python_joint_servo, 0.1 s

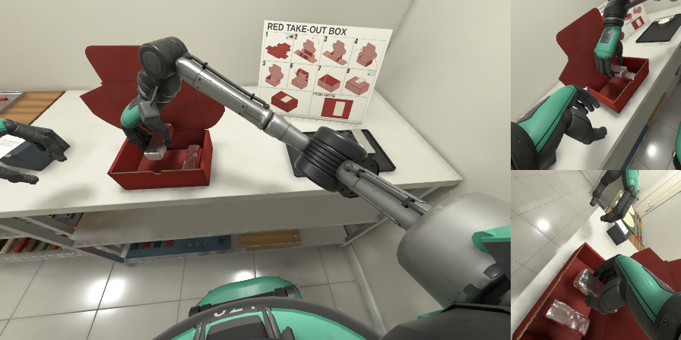R joints 70 -1 -55 78 61 -80 -23, 495 165 110, 11 -5 -99, 10 99 -3, 34, tips 15 21 125, 21 71 125, 4 70 126, -12 70 122, -28 67 110. L joints 4 57 29 115 92 -87 -15, 417 348 152, -3 -23 -97, -83 55 -11, 41, tips 14 -19 125, 21 -75 126, 4 -75 125, -12 -75 122, -28 -76 109. Torso joints 246. Base. Head -11 46. Camera 131 -15 430, 59 -13 -79, -18 -98 2
right.servo_j([1.229, -0.020, -0.958, 1.359, 1.059, -1.394, -0.403])
right.gripper.move(0.034)
right.move_thumb(0.015, 0.021, 0.125)
right.move_index(0.021, 0.071, 0.125)
right.move_middle(0.004, 0.070, 0.126)
right.move_ring(-0.012, 0.070, 0.122)
right.move_little(-0.028, 0.067, 0.110)
left.servo_j([0.072, 0.992, 0.505, 2.005, 1.605, -1.516, -0.264])
left.gripper.move(0.041)
left.move_thumb(0.014, -0.019, 0.125)
left.move_index(0.021, -0.075, 0.126)
left.move_middle(0.004, -0.075, 0.125)
left.move_ring(-0.012, -0.075, 0.122)
left.move_little(-0.028, -0.076, 0.109)
torso.move(0.246)
base.move(0.000, 0.000, 0.000)
head.move(-0.185, 0.797)

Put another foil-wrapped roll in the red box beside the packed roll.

right.servo_j([1.207, -0.014, -0.967, 1.359, 1.048, -1.373, -0.412])
right.gripper.move(0.019)
right.move_thumb(0.015, 0.033, 0.123)
right.move_index(0.021, 0.065, 0.124)
right.move_middle(0.004, 0.066, 0.124)
right.move_ring(-0.013, 0.069, 0.122)
left.move_thumb(0.015, -0.019, 0.125)
left.move_index(0.021, -0.075, 0.125)
left.move_little(-0.028, -0.077, 0.109)
head.move(-0.188, 0.797)
